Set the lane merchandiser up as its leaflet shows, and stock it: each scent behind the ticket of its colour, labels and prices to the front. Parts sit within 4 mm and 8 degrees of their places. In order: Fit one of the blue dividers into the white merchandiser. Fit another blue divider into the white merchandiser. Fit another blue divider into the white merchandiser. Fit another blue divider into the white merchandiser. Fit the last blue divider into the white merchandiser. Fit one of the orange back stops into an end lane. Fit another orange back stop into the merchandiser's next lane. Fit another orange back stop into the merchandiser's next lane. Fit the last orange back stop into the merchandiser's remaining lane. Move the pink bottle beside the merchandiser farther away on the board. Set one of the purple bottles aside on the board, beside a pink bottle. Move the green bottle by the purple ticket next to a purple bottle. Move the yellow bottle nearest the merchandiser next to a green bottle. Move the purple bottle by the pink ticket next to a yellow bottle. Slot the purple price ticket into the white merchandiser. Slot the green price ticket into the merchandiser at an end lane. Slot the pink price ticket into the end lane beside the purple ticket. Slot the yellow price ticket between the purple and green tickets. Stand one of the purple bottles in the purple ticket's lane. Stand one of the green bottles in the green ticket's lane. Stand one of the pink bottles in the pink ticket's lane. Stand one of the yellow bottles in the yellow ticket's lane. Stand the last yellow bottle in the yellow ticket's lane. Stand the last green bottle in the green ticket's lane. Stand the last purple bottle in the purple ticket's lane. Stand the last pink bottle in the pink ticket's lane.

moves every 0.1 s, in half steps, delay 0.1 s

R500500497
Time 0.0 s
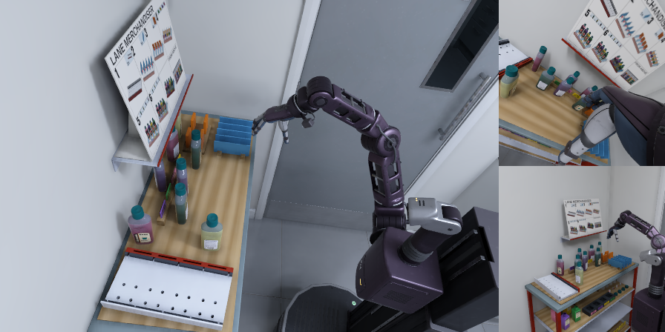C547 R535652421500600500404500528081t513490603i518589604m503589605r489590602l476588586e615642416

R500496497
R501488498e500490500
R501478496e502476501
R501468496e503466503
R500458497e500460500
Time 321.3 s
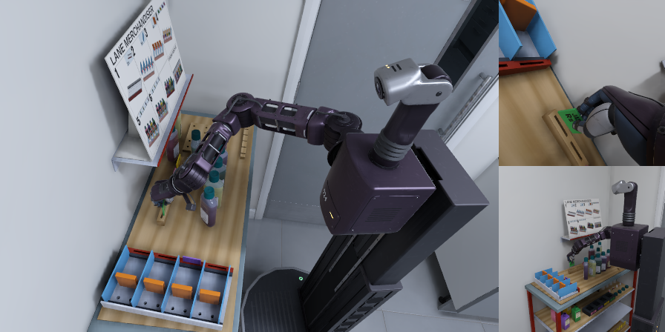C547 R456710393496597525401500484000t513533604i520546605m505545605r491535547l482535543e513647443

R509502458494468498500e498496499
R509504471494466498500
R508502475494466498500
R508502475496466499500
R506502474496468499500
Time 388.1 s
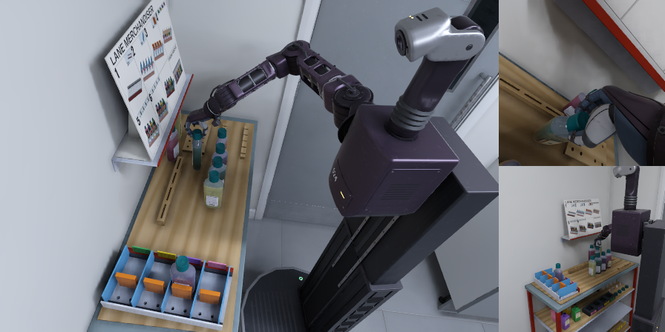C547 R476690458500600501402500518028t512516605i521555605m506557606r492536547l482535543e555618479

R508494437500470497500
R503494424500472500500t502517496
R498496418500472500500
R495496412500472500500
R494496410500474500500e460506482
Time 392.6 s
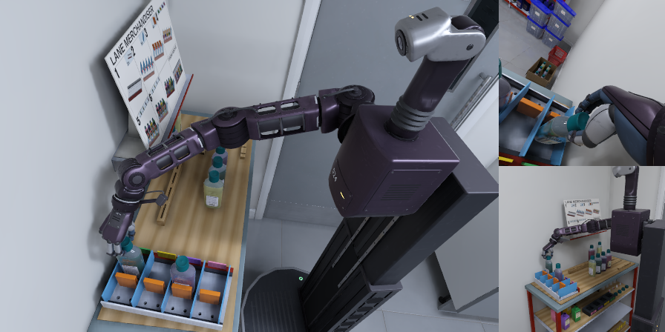C547 R442688347500600501461501408027t512516605i520555605m505557605r492536547l482535543e504630402

R506496499
hold
hold
hold
R501498496
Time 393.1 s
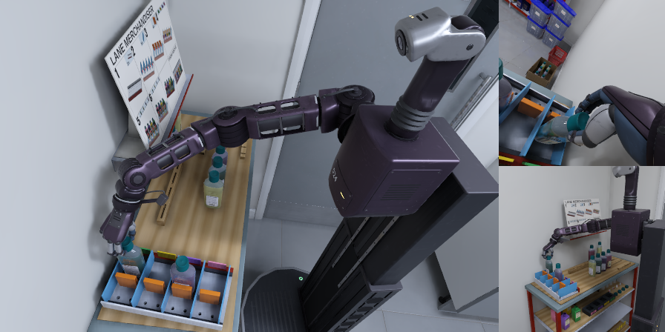C547 R442688347500600501461501408027t512516605i520555605m505557605r492536547l482535543e504630402

R501500493
R500502490500502500500
R500502484500504500500
R500502484500506500500i500495499
R501502486
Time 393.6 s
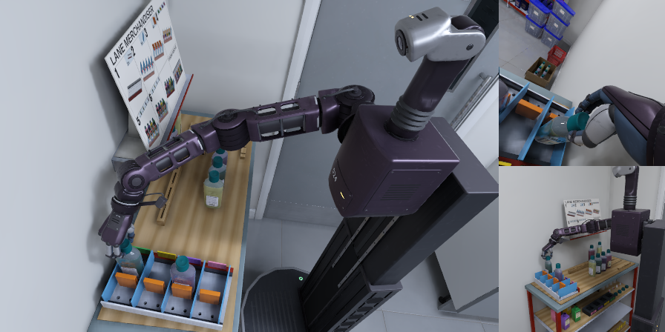C547 R441689345500600501459501409027t512516605i520555605m505557605r492536547l482535543e505630398

R500504490
R502506494
R503506497
R503504500500502503500
hold
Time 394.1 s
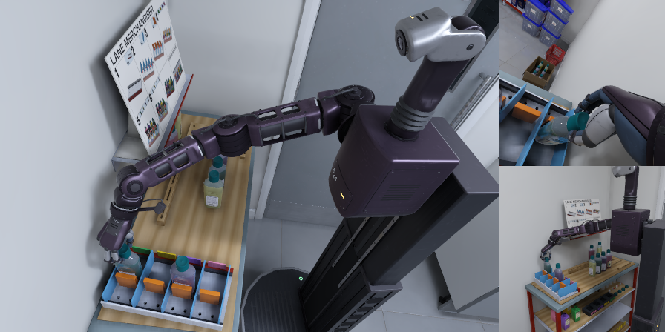C547 R441691343500600501458501409027t512516605i520555605m505557605r492536547l482535543e505631396

R503500500500500500500
hold
hold
Rt500512498i499496499m500492497
R503500500t500504499i500499499m500497499
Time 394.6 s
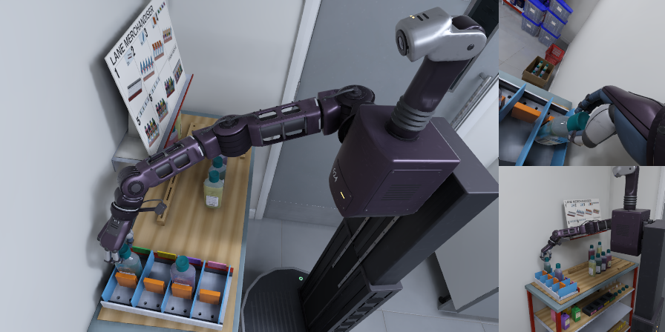C547 R441691343500600501458501409027t512516605i520555605m505557605r492536547l482535543e505631395

Rt500499500i500501500m500501500
Rt500497500i500503500m500503500
Rt500495500i500505500m500505500
Rt500486499i500519500m500518499r500500501l500498502
Rt500490500i500516500m500515500r500498505l500499502
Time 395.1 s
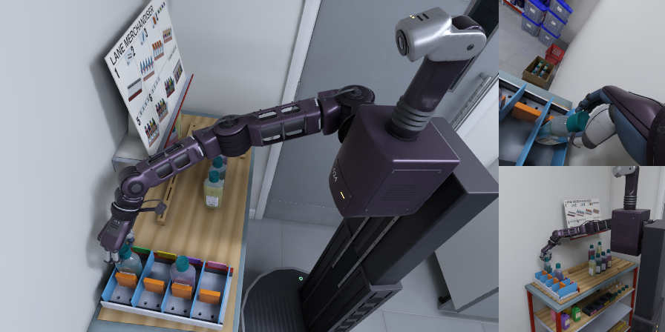C547 R441691343500600501458501409036t512512605i521559605m505561605r492536547l482535543e505631396

Rt500495500m500510500r500499504l500498505
Ri499503500
Rt500502500r500500502l500500502
Rl501500501
Rr500500502l501500501
Rr500500502l501499502
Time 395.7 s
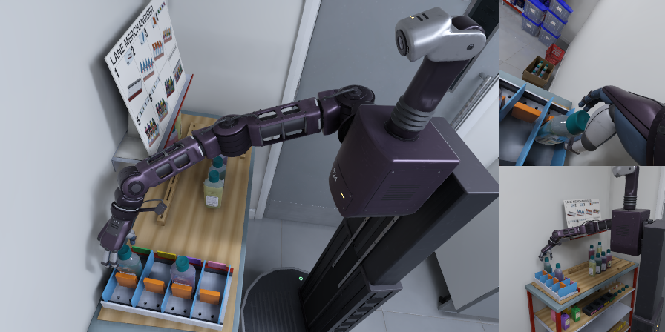C547 R441691343500600501458501409056t512505604i520574605m505574605r492534553l482533549e505631396

hold
Rr500500502l500500501
hold
R503492500
R503484500
R503470500r500499500
R504458501
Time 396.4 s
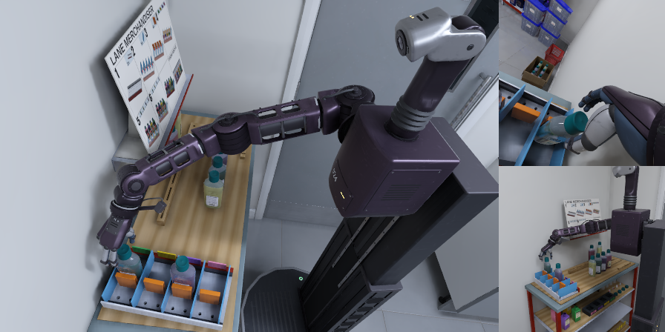C547 R441688343500600501458501409056t512505604i520574605m505574605r492534555l482533550e505630398

R511448509500504500500e488462549
R523448519500508500500
R545468540500514500500
R565488556500518500500
R577502564498520499500
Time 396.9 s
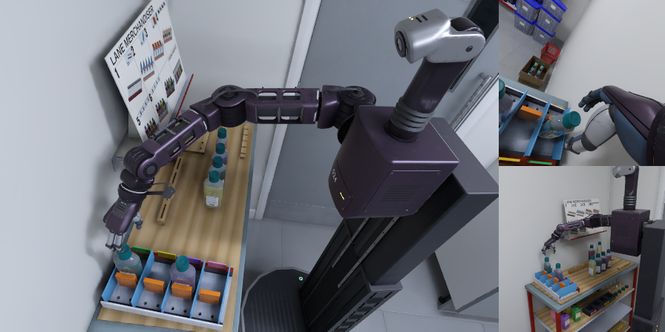C547 R449679351499600502449501414056t512505604i520574605m505574605r492533555l482533550e504620420

R580504561498522499500
R577504561500522497500
R574504561501522498500
R570504569501522498500
R565502575500522500500e546496579
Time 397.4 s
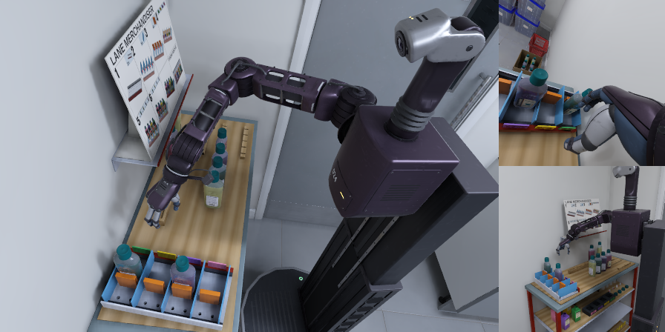C547 R469680369499600501433500426056t512505604i520574605m505574605r492533555l482533550e512616444

R556502580500524500500
R547502581500524497500
R539504584501524498500
R534506588501524498500
R528506588500524500500
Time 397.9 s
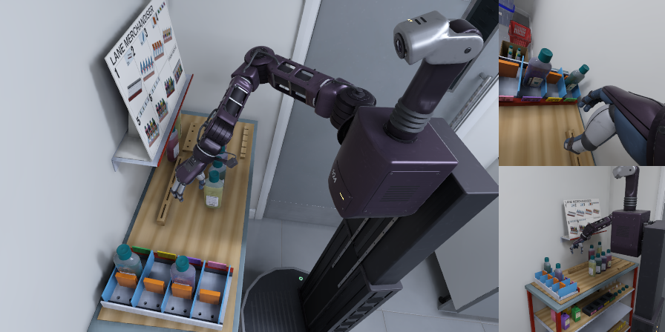C547 R481681392500600501418500442056t512505604i520574605m505574605r492533555l482533550e528617463

R525504589500524500500
R524504590501524498500
R523502592501526498500e572488544
R523502592500524500500e575486538
R524500590500524500500
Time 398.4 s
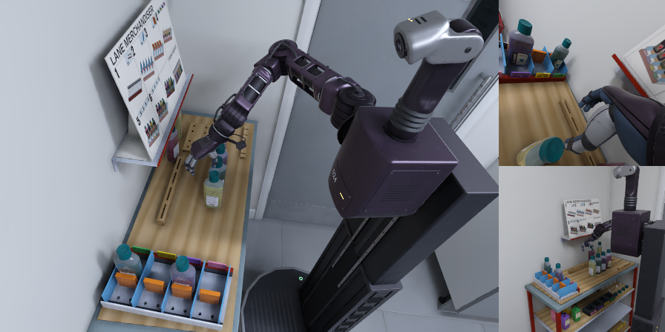C547 R487681417500600500407500462056t512505604i520574605m505574605r492533555l482533550e547616476

R524504590501524498500
R523504589502524501500
R521504590502524501500
R523502592501524498500
R521502590500524500500
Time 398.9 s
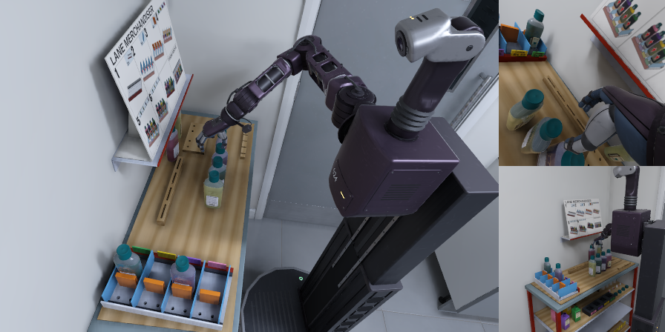C547 R493682442500600500401500484056t512505604i520574605m505574605r492533555l482533550e566613482

R520504589500524500500
R519504586500524500500
R519506581500522500500
R518514569501520498500e533500501
R513522553503516500500e518504500
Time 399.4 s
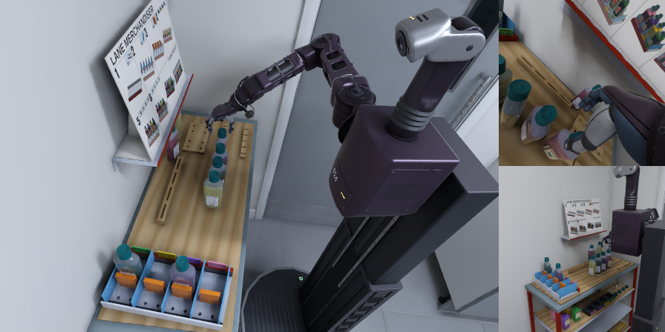C547 R498685464500600500400500505056t512505604i520574605m505574605r492533555l482533550e579612483

R507526529502508501500e504504498
R503530513500504500500e491504498
R500530503
R500526497
R500522497
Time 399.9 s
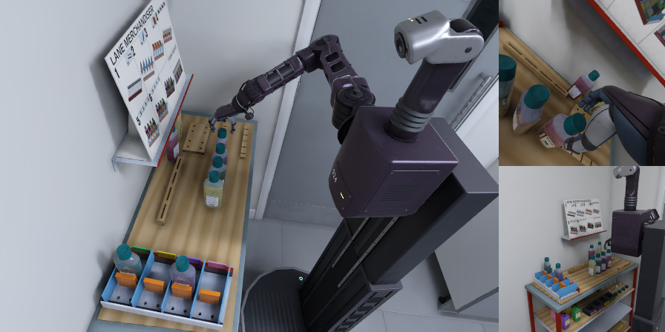C547 R499692469500600500400500509056t512505604i520574605m505574605r492533555l482533550e577613483

R500518497
hold
R500502497
hold
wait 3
R497500497
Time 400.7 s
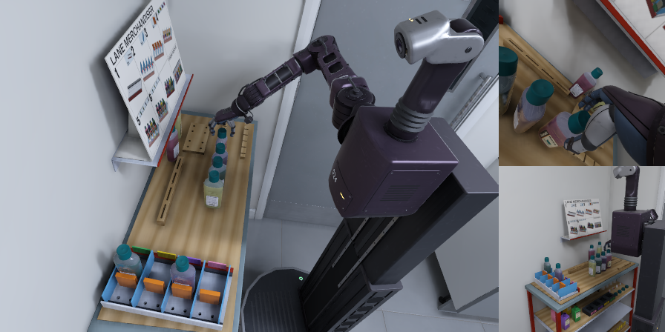C547 R499695469500600500400500509056t512505604i520574605m505574605r492533555l482533550e576613483

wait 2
R500500497
hold
Rt500505500i500495500m500495500
R503502500
R502502501t500505500i500495500m500495500
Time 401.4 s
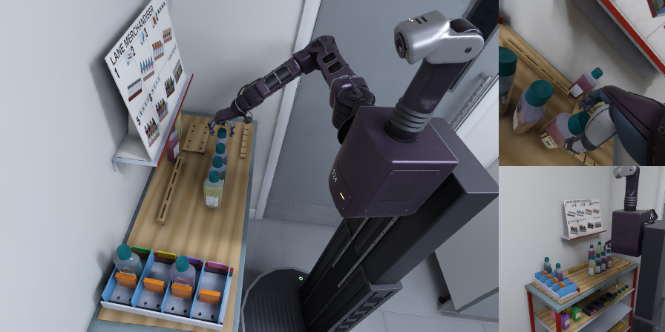C547 R499695469500600500400500509052t512507604i520571605m505572605r492533555l482533550e575614483

R502502501t500504500i500495500m500495500
Rt500504500i500495500m500495500
Rt500504500i500495500m500495500
Rt500504500i500495500m500495500
Rt500504500i500495500m500495500
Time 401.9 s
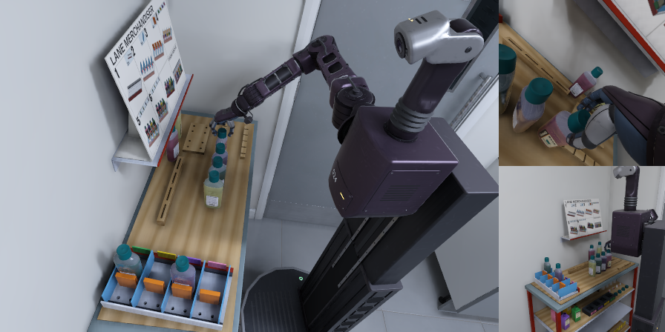C547 R499695469500600500400500509038t512513604i520564605m505564605r492533555l482533550e575614483

Rt500504500i500495500m500495500
Rt500504500i500495500m500494500
Rt500504500i500495500m500494500
Rt500499500i500497500m500500499
R500498497t501506499i500498499m500497498
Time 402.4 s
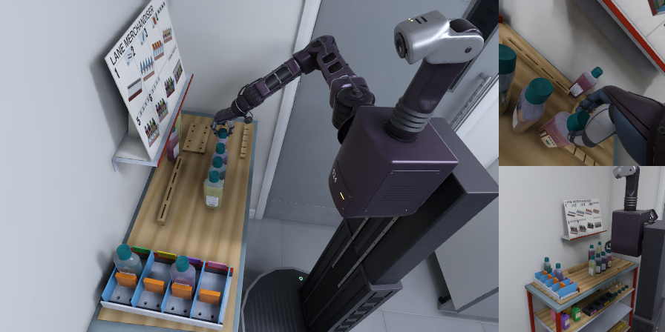C547 R499695469500600500400500509030t512515605i520557606m505558606r492533555l482533550e575614483

R500496497t501513498i500496499m500495498r500500498l500500498
R500490497t501518496i499494498m500493498
R498486499m500493498r500500497l501500498
R496482499500496500500t501516496i499491498m500491497l501501498
R488480498500492500500r500500498
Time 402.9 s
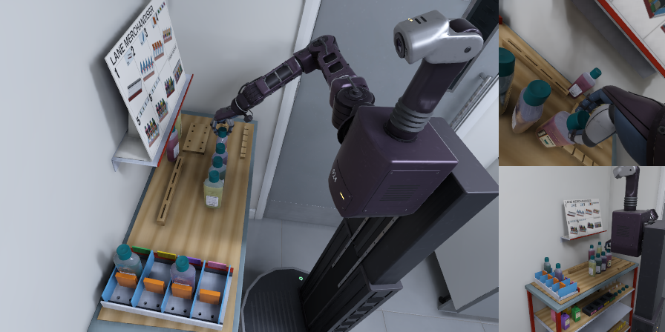C547 R498693470500600500400500508028t513518604i520558605m505559605r492533553l483533547e576613483

R477482496500488500500r500500498l500500498
R465488495500482500500r500500498l500500498
R455492494500478500500
R448494494502474501500r500500498l500500498
R446496487502472501500
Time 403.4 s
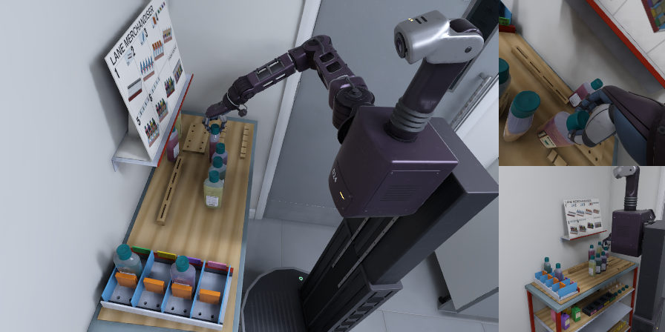C547 R489690469500600500400500491027t513518604i521557605m505558605r492533550l482533545e569614482

R445494478500470500500
R456494459500470500500r500501499l500501499
R471494435502470501500e459500490
R485494418502474501500e465498492
R494492410500478500500
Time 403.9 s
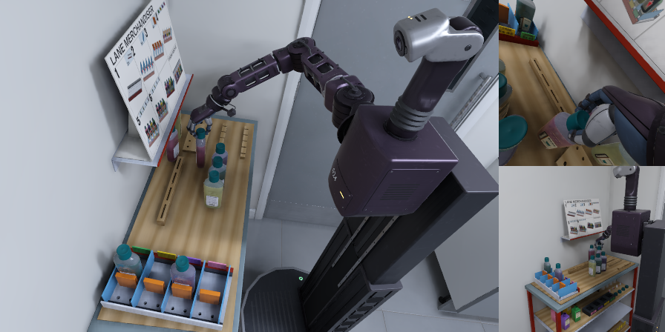C547 R479690456500600500406500465027t513518604i521557605m505558605r492534548l482534543e557615480

R497492409500478500500r500501499l500501499
R494494410500478500500
R493496411500478500500
R494496410500478500500
R494496410500478500500r499501499e458502481
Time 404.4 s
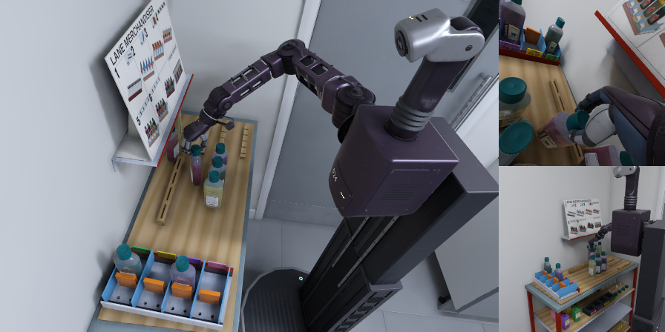C547 R477689433500600501415500447027t513518604i521557605m505558605r492535547l482535542e548617476

R496496411500478500500e452502476
R495496412500476500500e452504473
R496496411500474500500e452506470
R499492419499472502500e456502471
R505486429499470502500
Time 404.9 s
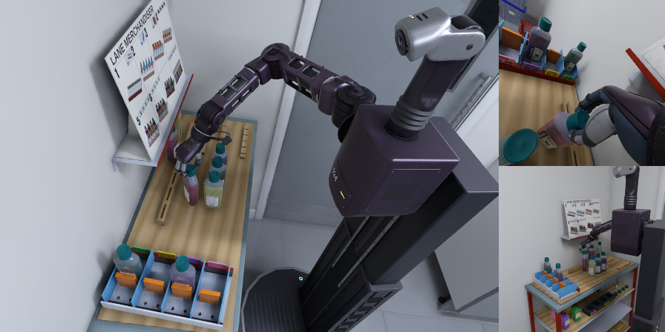C547 R475688410500600501430500429027t513518604i521557605m505558605r491536547l482535542e535618469

R513484441500470500500
R520482451500470500500
R523482457500468500500
R523482457500468500500
R523480457498470499500
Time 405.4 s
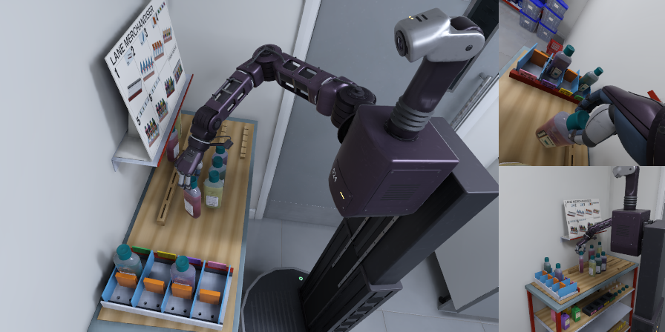C547 R479684397500600501453500412027t513518604i521557605m505558605r491536547l482535542e530617465

R523480459498470499500t502516497m500492498
R524480458500468500500
R528480453500468500500
R536478447500472500500
R545476439500474500500e477486478
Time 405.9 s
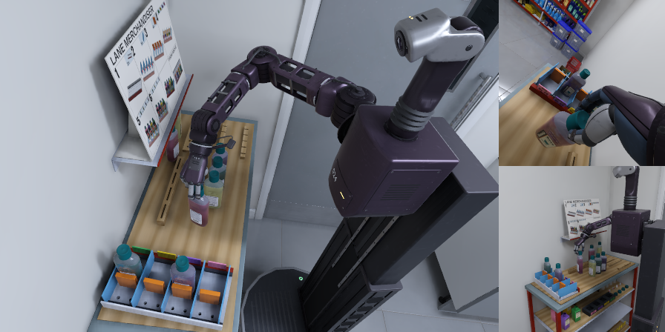C547 R486679385500600500480500402027t513518605i521557606m506558606r491536547l482535542e525617460

R552476434500478500500
R556478432500482500500
R556480432500486500500
R550482430500486500500
R535484423500486500500
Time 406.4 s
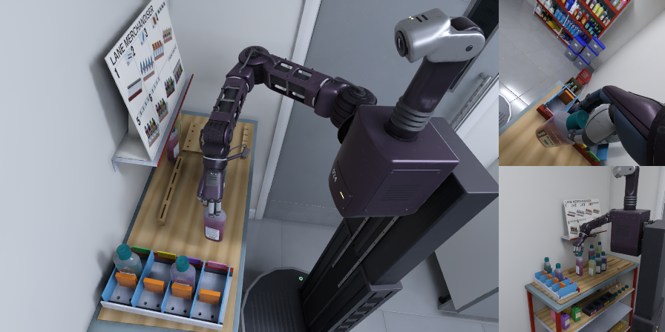C547 R500674368499600500496500400027t513518605i521557606m506558606r491536547l482535542e517614452

R520488416500488500500e457494436
R506492414500490500500e456494425
R495496418500490500500e463500428
R490498424498492499500e469504430
R491498433497494500500
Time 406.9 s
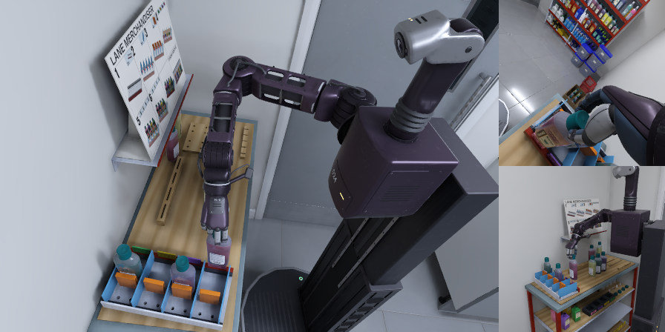C547 R500673347500600500506500400027t513518605i521557606m506558606r491536547l482535542e507614433

R495508446499496502500
R496514461499496502500
R499526479
R502532491
R503534497
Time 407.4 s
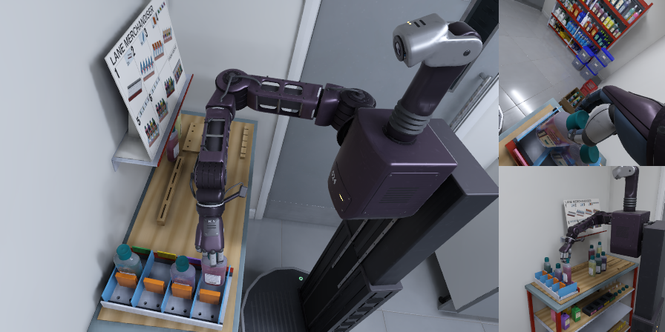C547 R499678338500600500509500400027t513518605i521557606m506558606r491536547l482535542e504618424

R504536498
R504534498
R505530497
R504524498
R504516498
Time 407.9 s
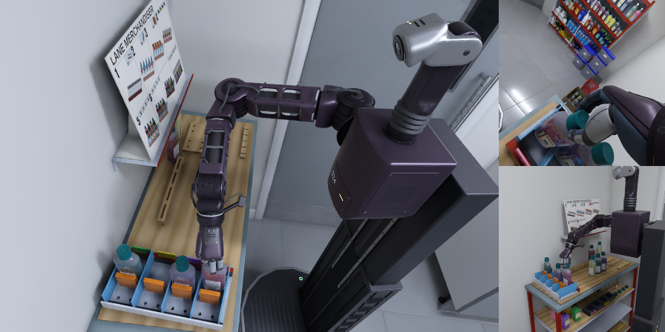C547 R500687338500600500509500400027t513518605i521557606m506558606r491536547l482535542e505624423

R503508500
R501502498502500501500
R501498498
hold
hold
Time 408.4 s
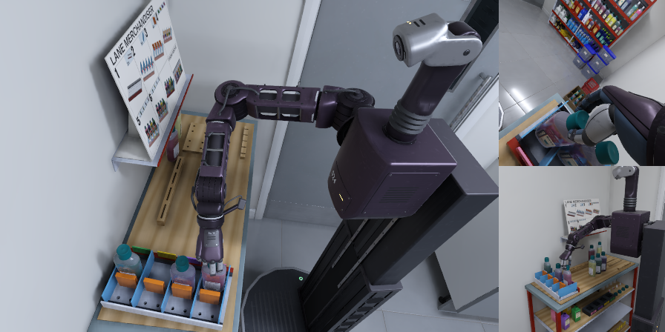C547 R499688338500600500509500400027t513518605i521557606m506558606r491536547l482535542e505624423

hold
R504498498
R507496498
hold
hold
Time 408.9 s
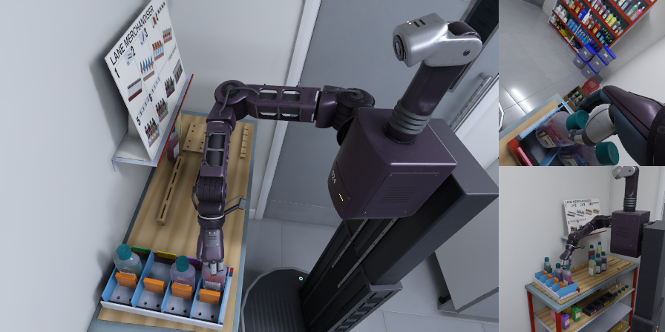C547 R500688338499600500509500400027t513518605i521557606m506558606r491536547l482535542e505624423

R501498498
hold
R503498497
R502498494
R501500493
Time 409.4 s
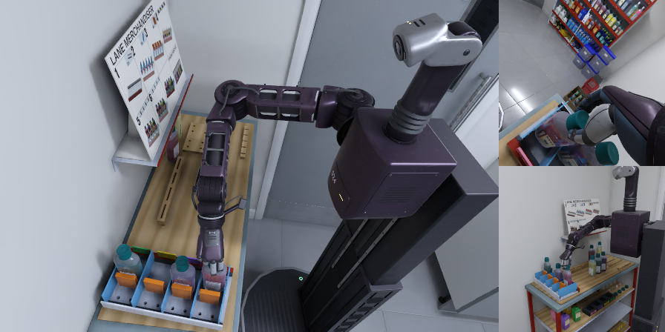C547 R500688338499600500509500400027t513518605i521557606m506558606r491536547l482535542e505624423

R500502490
R499502489
R497500487499502502500t502516496i498491497
R499500489
R500500490500500503500
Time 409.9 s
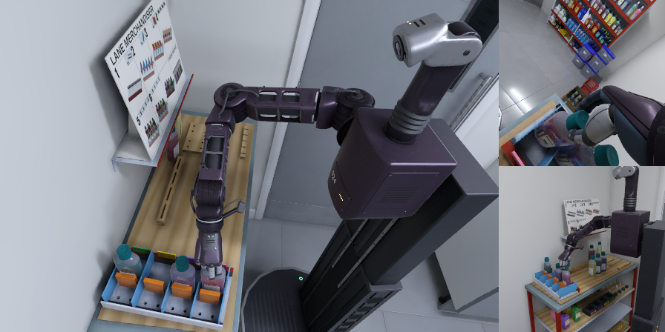C547 R499689335499600500508500400027t513517605i520557605m506558606r491536547l482535542e504625421

R500500490
hold
R501498496
hold
hold
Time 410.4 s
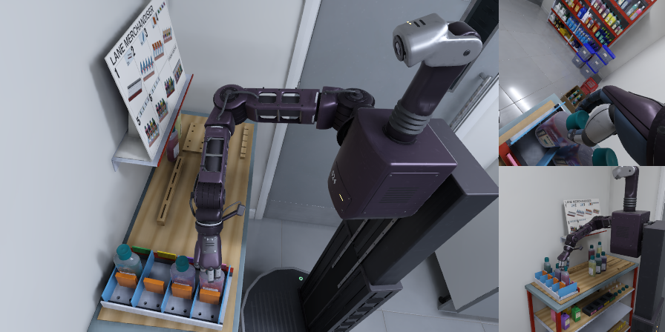C547 R498689334498600500508500400027t514517605i520557605m506558606r491536547l482535542e504625419

R504500498
R504502498
R501504498
R501504498
R503504497
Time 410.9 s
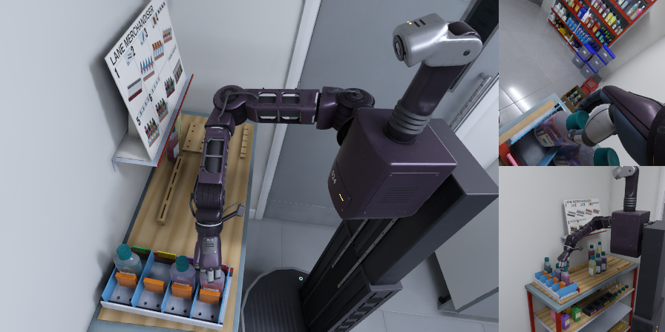C547 R498690334498600500508500400027t514517605i520557605m506558606r491536547l482535542e504626419

R504502498
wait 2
R501500498
hold
Rt500513497i499494499m500494498
Rt500504499i500498499m500498499
Rt500499500i500501500m500501500
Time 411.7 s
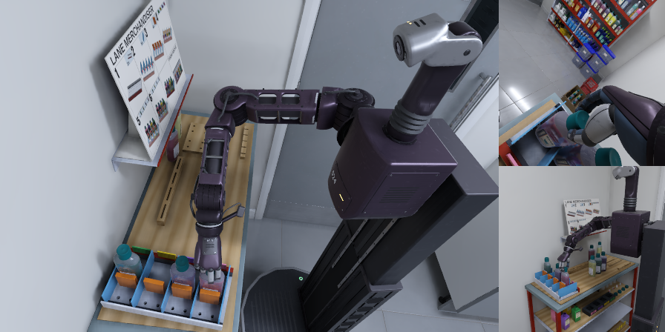C547 R498691334498600500508500400028t513517605i520557605m506558606r491536547l482535542e504626419

Rt500497500i500503500m500503500
R501500498t500495500i500505500m500505500
Rt500486499i500517500m500517499r500499503l500499503
Rt499489500m500514500
Rt499493500i499510500m500509500r500499506l501498505
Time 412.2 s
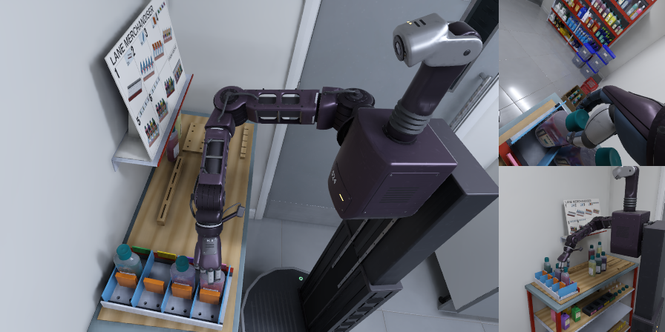C547 R498691334498600500508500400048t513508604i521568606m506569606r491535548l482535544e504627419

Rt499499500r500499503l500499502
Rt500501500i500499500l501498503
Rr500500502
Rl501499502
Rr500500502
Rr500500502
Rl500501501
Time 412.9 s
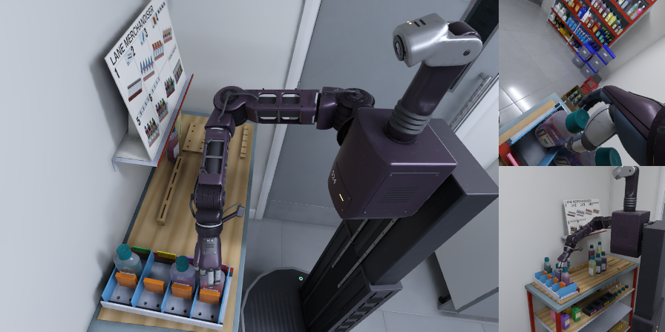C547 R498691334498600500508500400056t513505605i520574605m506574606r491534555l482532549e504627419

hold
Re506526508
Re515556513
Re522568511
Re526568506
Re527568502
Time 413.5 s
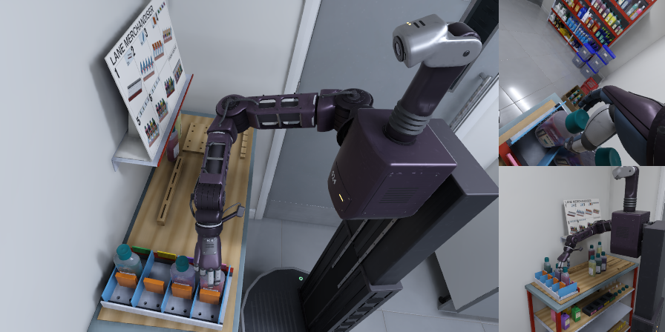C547 R498691334498600500508500400056t513505605i520574605m506574606r491534555l482533550e508639421

Re529568496
Re530566491
R503494497
R503488497
R500474497
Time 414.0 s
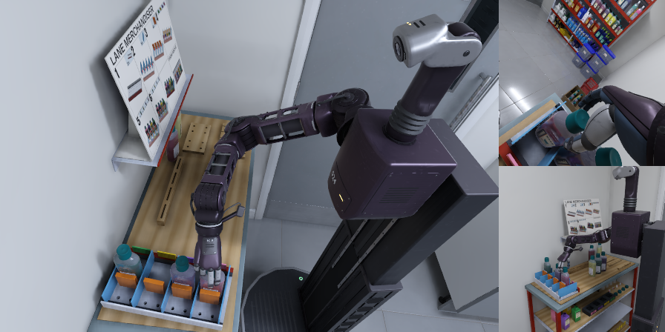C547 R498690334498600500508500400056t513505605i520574605m506574606r491534555l482533550e513651420

R500462500500502500500
R499450507500506500500
R496446517498510499500
R492460535498518496500
R487482554498528496500
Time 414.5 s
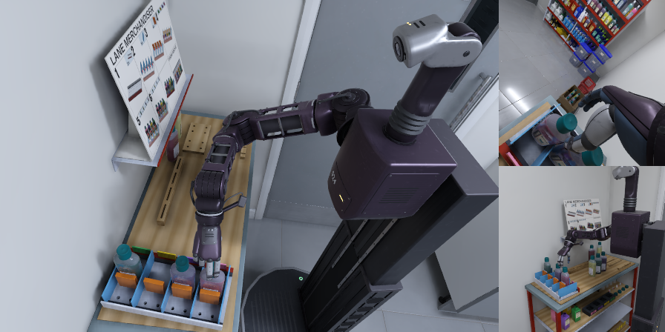C547 R497679337499600499503499400056t513505605i520574605m506574606r491534555l482533550e512646425

R483500564498532496500
R482504568497534495500
R484504567498534493500
R482504566498534493500
R483502564497534495500
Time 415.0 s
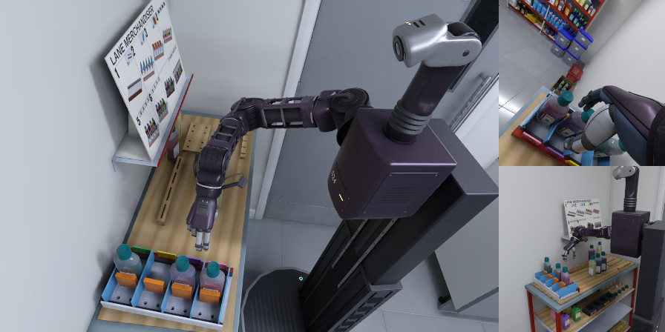C547 R493679355503600496473497404056t513505605i520574605m506574606r491534555l482533550e520646442

R482500568498534496500
R484500570499534494500
R486500567498534493500
R485500565497534495500
R482500566498534496500
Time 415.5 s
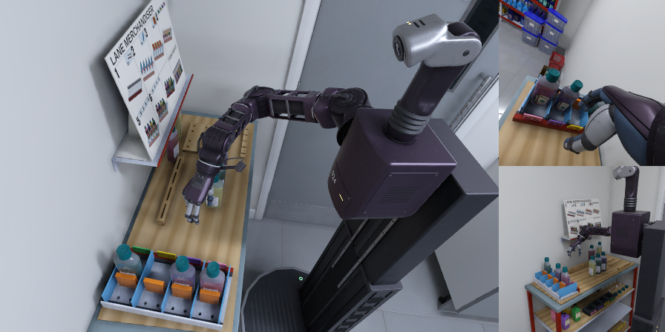C547 R488679373507599492443497418056t513505605i520574605m506574606r491534555l482533550e529644456

R481502567498534496500
R482500566497534495500
R484500567497534495500
R487504569497532495500
R490502575495534496500
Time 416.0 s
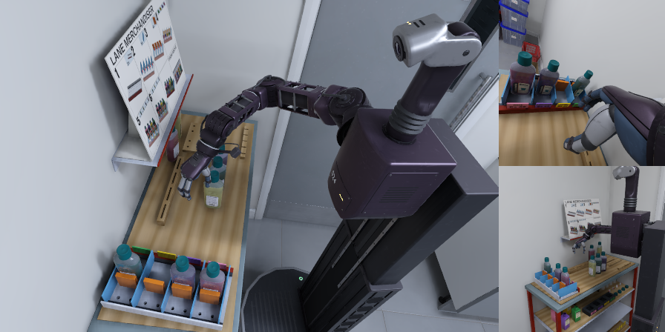C547 R483679392508599486420498439056t513505605i520574605m506574606r491534555l482533550e539640466

R493500577495534496500
R495500581493534496500
R496504583491532498500
R501504587491532498500
R504502589491534498500
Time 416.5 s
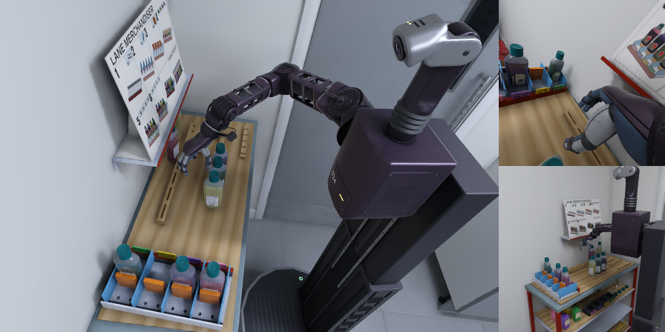C547 R481680414506597477406498467056t513505605i520574605m506574606r491534555l482533550e553631476

R504502589488534498500
R504502589488532498500
R502502592490532500500
R502502592490532500500
R503502591488532498500
